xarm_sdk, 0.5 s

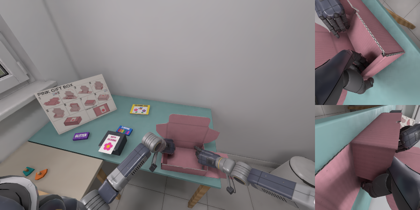R 511 -180 751, 77 1 -64, -7 100 -7, 0, tips 17 38 124, 21 50 126, 4 49 124, -11 48 120, -28 89 109. L 494 45 765, 43 32 -85, -16 95 27, 30, tips 15 -36 123, 21 -81 126, 4 -79 125, -12 -74 121, -28 -76 109. Base. Camera 116 13 1447, 74 13 -66, 17 -99 0
right.set_servo_cartesian([511.2, -180.4, 751.4, -174.1, 50.2, -171.5])
right.set_gripper_position(0)
right.move_thumb(17.0, 37.7, 123.7)
right.move_index(21.0, 50.0, 125.5)
right.move_middle(4.1, 49.2, 123.7)
right.move_ring(-11.0, 48.3, 120.2)
right.move_little(-28.1, 88.8, 109.4)
left.set_servo_cartesian([493.5, 44.6, 765.4, 162.2, 27.1, -178.7])
left.set_gripper_position(261)
left.move_thumb(15.2, -35.7, 123.0)
left.move_index(21.4, -81.5, 125.5)
left.move_middle(3.7, -79.1, 125.2)
left.move_ring(-11.9, -74.2, 121.1)
left.move_little(-27.7, -75.6, 108.9)
base.move(0.0, 0.0, 0.0)

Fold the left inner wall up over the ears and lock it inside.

right.set_servo_cartesian([512.3, -183.9, 749.9, -174.1, 50.2, -171.7])
right.set_gripper_position(2)
right.move_thumb(21.7, 67.6, 109.5)
right.move_index(18.4, 30.2, 116.3)
right.move_middle(4.9, 40.2, 118.7)
right.move_ring(-11.0, 43.3, 117.2)
right.move_little(-27.0, 87.9, 109.9)
left.set_servo_cartesian([495.4, 48.6, 756.0, 176.6, 41.8, -179.5])
left.set_gripper_position(227)
left.move_thumb(15.1, -36.0, 123.0)
left.move_index(21.3, -77.6, 125.4)
left.move_middle(3.8, -75.6, 124.7)
left.move_ring(-11.9, -74.1, 121.1)
left.move_little(-27.8, -75.8, 108.9)
base.move(-0.1, 0.0, 0.0)
